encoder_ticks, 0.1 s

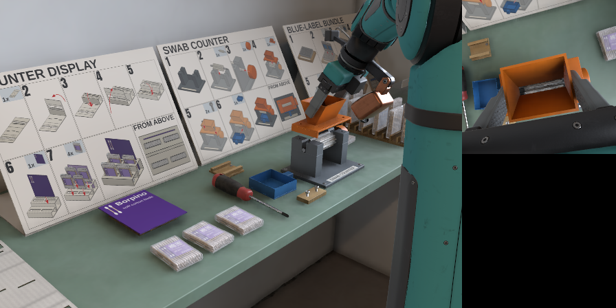R joints 46 4 101 28 59 116, 612 -438 151, 49 7 -87, 13 -99 0, 80. Camera -125 416 500, 72 -58 -39, -62 -78 0
2568,2095,3200,2364,2717,3366,80

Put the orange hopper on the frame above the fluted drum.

2568,2097,3208,2365,2706,3363,71
